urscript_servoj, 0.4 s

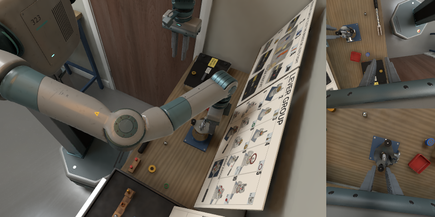R joints 73 8 -79 63 -113 88 59, 735 -28 130, 7 -3 -100, 11 99 -2, 31. L joints 113 34 -112 115 104 -75 -26, 535 148 317, 0 0 -100, -98 21 0, 28. Torso joints 846. Base. Camera 661 -497 903, -16 54 -83, 96 29 0
servoj([1.2771, 0.1463, -1.3778, 1.0918, -1.9729, 1.5388, 1.0292]) # right
rq_move(194) # right
servoj([1.9803, 0.6007, -1.9518, 2.0133, 1.8171, -1.3039, -0.4620]) # left
rq_move(200) # left
set_torso([0.846])
set_base([0.000, 0.000, 0.0000])

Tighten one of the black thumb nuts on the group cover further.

servoj([1.2635, 0.1511, -1.3950, 1.0948, -1.9814, 1.5051, 0.9361]) # right
rq_move(212) # right
set_base([0.000, 0.000, -0.0002])
